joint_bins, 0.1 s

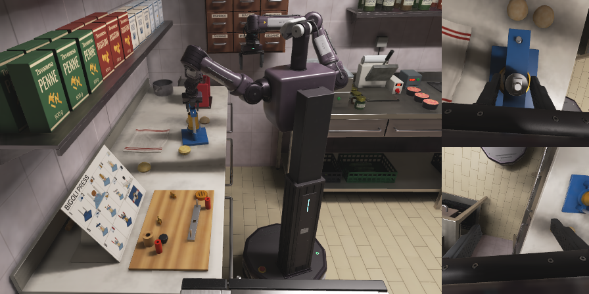R joints 150 -9 -118 73 -77 67 164, 439 74 430, 0 0 -100, 0 100 0, 110. L joints -11 126 -10 114 -31 13 -60, 493 417 198, 41 -7 -91, -16 -99 0, 46. Torso joints 828. Base. Camera -1226 774 973, 82 -25 -51, -30 -95 -2

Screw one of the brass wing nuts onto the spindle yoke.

128 128 128 128 128 128 128 255 145 132 120 133 124 134 127 143 128 128 128 128
